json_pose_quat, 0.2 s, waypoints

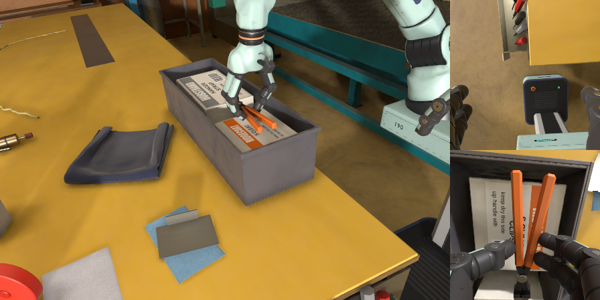R 675 -248 214, 4 -9 -100, 100 4 4, 27, tips 0 -25 175, 15 27 177, -15 23 177. L 492 201 277, 0 0 -100, 0 -100 0, 152, tips 0 92 177, 15 -91 178, -15 -91 178. Camera 1013 456 611, -29 -78 -56, -91 40 -9
{"right": {"position": [0.675, -0.248, 0.214], "rotation": [0.046, 0.691, 0.721, -0.017], "gripper": 0.027, "thumb": [0.000, -0.025, 0.175], "index": [0.015, 0.027, 0.177], "middle": [-0.015, 0.023, 0.177]}, "left": {"position": [0.492, 0.201, 0.277], "rotation": [0.000, -1.000, 0.000, 0.000], "gripper": 0.152, "thumb": [0.000, 0.092, 0.177], "index": [0.015, -0.091, 0.178], "middle": [-0.015, -0.091, 0.178]}}

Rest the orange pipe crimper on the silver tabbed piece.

{"right": {"position": [0.709, -0.214, 0.223], "rotation": [0.062, 0.639, 0.767, -0.008], "gripper": 0.012, "thumb": [0.000, -0.008, 0.170], "index": [0.015, 0.014, 0.174], "middle": [-0.015, 0.009, 0.173]}, "left": {"position": [0.493, 0.201, 0.277]}}
